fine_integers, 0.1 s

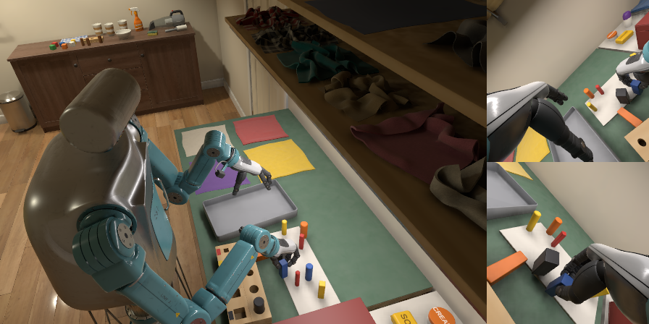R 483 -76 70, 0 0 -100, 97 24 0, 19, tips 15 28 124, 21 61 126, 4 62 125. L 428 117 243, 0 0 -100, -100 0 0, 96, tips 15 12 123, 21 -106 124, 4 -106 125. Base. Camera 265 -756 1033, 13 79 -60, 98 -20 -6
48348,-7563,6992,-19416,-24675,63,1853,1472,2763,12431,2133,6054,12595,410,6178,12510,42761,11705,24271,22213,-22215,-1,9600,1515,1197,12310,2122,-10566,12424,411,-10619,12530,0,0,0

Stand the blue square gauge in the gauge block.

48348,-7568,6995,-19417,-24676,68,353,1611,3995,12133,2036,5184,12361,413,5827,12404,42760,11703,24272,22214,-22215,-1,9600,1515,1197,12310,2122,-10566,12424,411,-10619,12530,0,0,0
